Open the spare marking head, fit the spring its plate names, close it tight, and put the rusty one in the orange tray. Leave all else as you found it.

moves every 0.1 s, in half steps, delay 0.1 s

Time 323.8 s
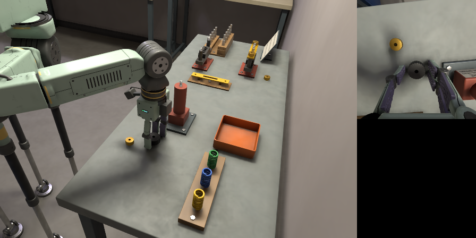C539 R488630392500600500544500590054e406576354

R500426500
R500408500
R500398500
R504392506
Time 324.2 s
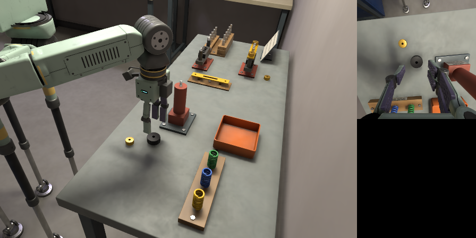C539 R488613392500600500544500590054e406569356

R509398513
R525416532
R543442555e557454531
R558472573500500500504
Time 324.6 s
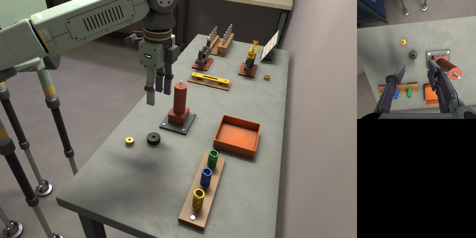C539 R491593397500600500544500590054e411559360

R563490581
R556510574
R543530557
R529548536
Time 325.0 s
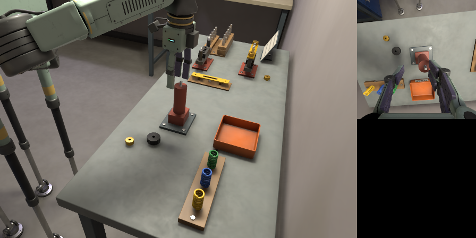C539 R503592413499600500544500590058e427553368

R513560515
R504556504
R498542500
R498526500
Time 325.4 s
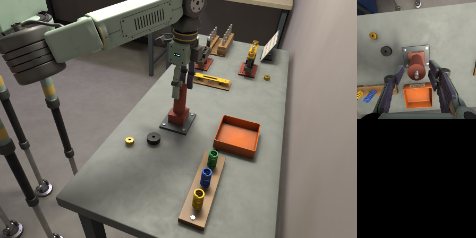C539 R506604416500600500544500590058e432558368

R500512500
hold
hold
R500500500500500500460
R500500500500500500460
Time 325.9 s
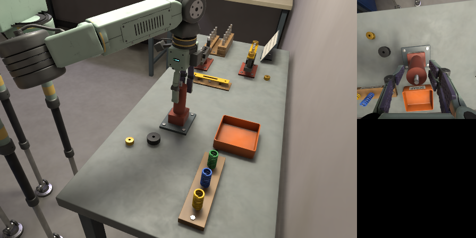C539 R506606416500600500544500590058e432560367

R500500500500500500460
R500500500500500500460
R500500500500500500460
R500500500500500500461
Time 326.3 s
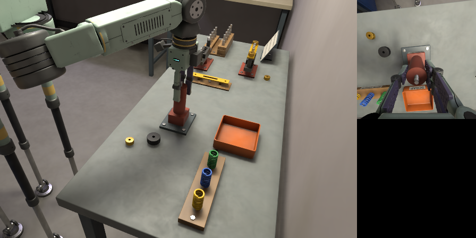C539 R506606416500600500544500590037e432560367

hold
hold
hold
hold
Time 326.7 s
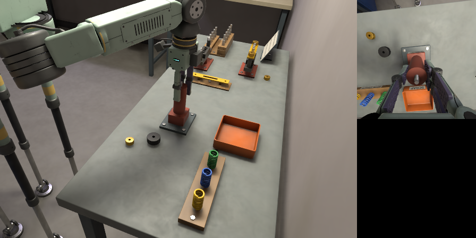C539 R506606416500600500544500590036e432560367

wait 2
R500484500
R500466500
R500444500e495468512
R500426500
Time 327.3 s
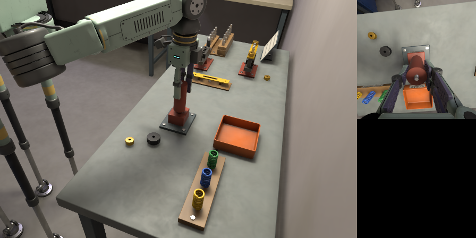C539 R506603416500600500544500590036e432558367

R500414500
R500410502
R503412510
R506426522
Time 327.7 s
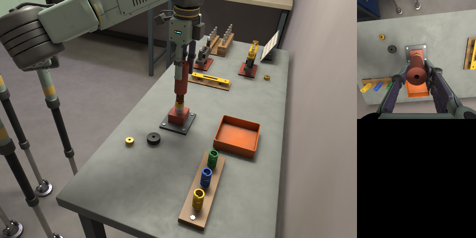C539 R506585416500600500544500590036e432550372

R516450551
R527478580
R534502597e568506546
R534522599e570520544
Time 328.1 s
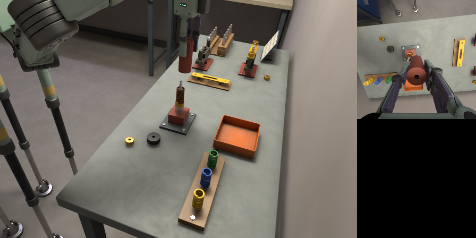C539 R509574427499600500544500590036e439544380

R527556578
R516584549
R508604521
R502614506
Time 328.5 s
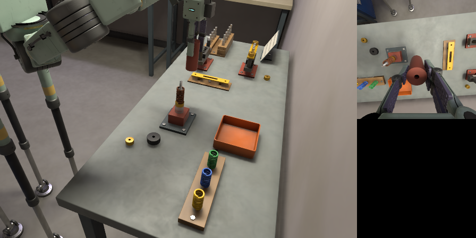C539 R515585443499600500544501590036e451550386

R500612498
R498598498
R498578498
R500554500
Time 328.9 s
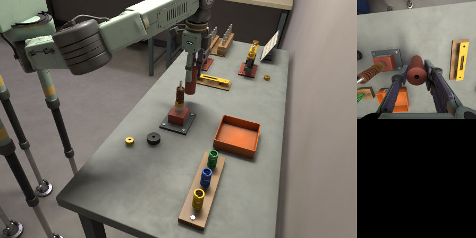C539 R515608444500600500544500590036e452560381

R500536500
R498526500
R500514500
hold
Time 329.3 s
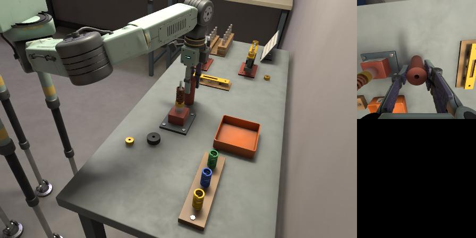C539 R515617444500600500544500590036e453564379

hold
R502504500500500500517
hold
hold
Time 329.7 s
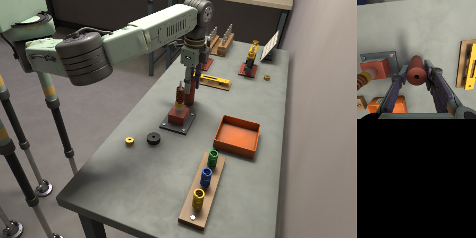C539 R515618444500600500544500590038e453565379

hold
hold
hold
R500492498
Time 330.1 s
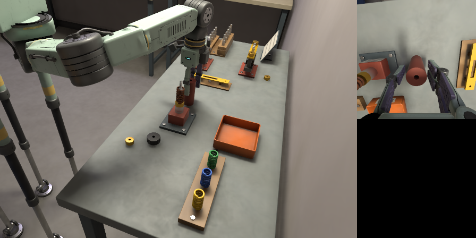C539 R516618444500600500544500590054e453565379

R500476498
R500454500
R500432502
R498414496e489456513
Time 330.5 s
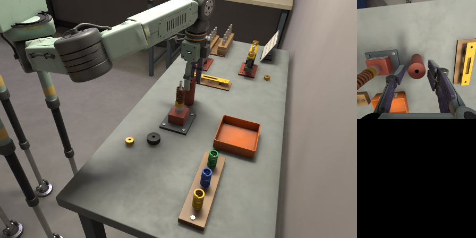C539 R515611444500600500544500590053e452563380

R495406484
R487418463
R479444438
R473470416500500500491
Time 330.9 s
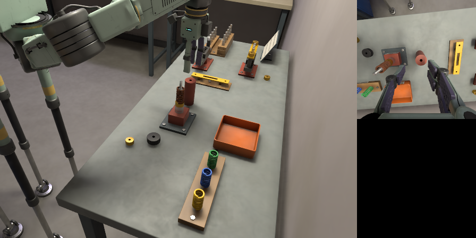C539 R514593439500600500544500590053e449554381

R468488404
R470508410
R478528434
R486546457498500502500
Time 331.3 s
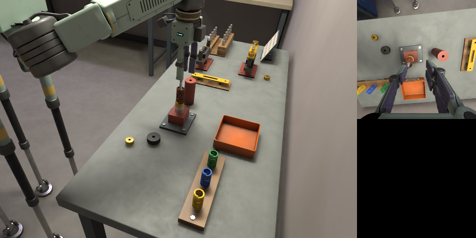C539 R507592420501600501544499590044e437556372

R494556480
R499552494
R498542498
R500526500
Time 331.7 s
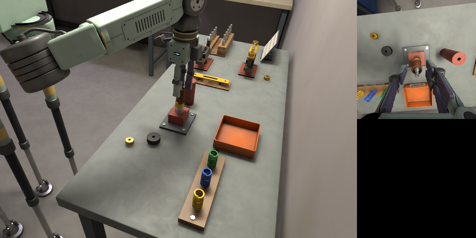C539 R506603416500600500544500590045e433561367

hold
hold
R500498500500500500460
R500500500500500500460
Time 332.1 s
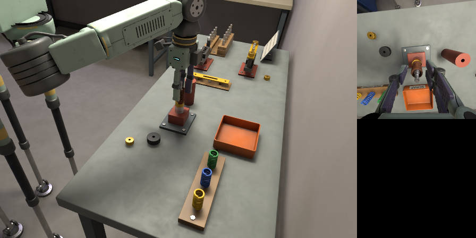C539 R506605416500600500544500590044e433563366

R500500500500500500460
R500500500500500500462
hold
hold
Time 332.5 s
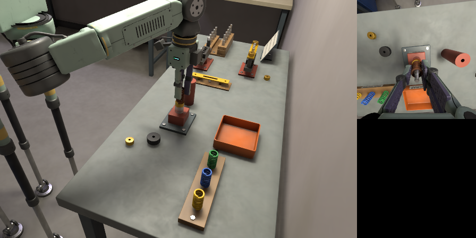C539 R506605416500600500544500590023e433563366

hold
hold
hold
hold
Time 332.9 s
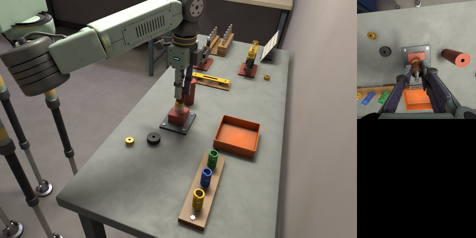C539 R506605416500600500544500590022e433563366

R500484500
R500466500e497478506
R500442500
R500424500
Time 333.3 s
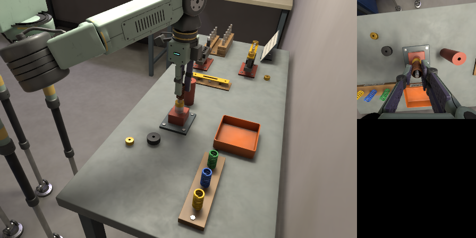C539 R506600416500600500544500590022e433561367

R504416500
R514420495
R541444483
R570472470
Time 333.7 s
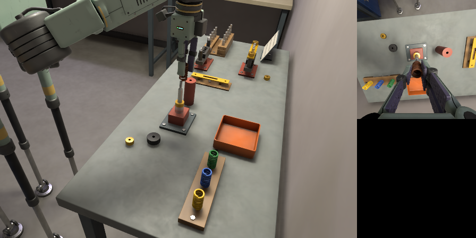C539 R508583415500600500544500590022e434553371

R593494458
R605508455
R603532455
R597554458
